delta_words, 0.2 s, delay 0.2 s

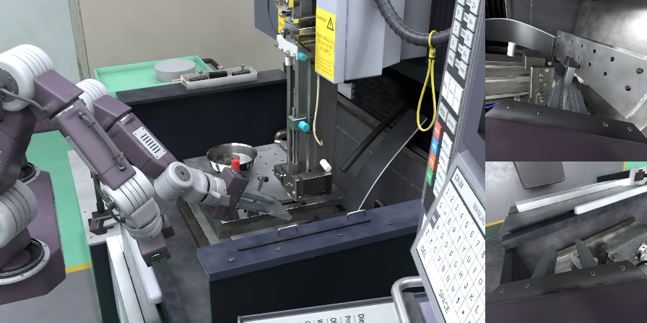R -185 717 1012, 8 88 46, -35 -41 84, 40. L 30 728 1252, 75 49 45, -47 87 -16, 12. Camera 1780, -1 44 90, 100 3 0

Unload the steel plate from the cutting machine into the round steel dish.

R left 1 up 1 away 2 tipaway 0 L left 13 up 94 away 11 tipaway 0 close 12
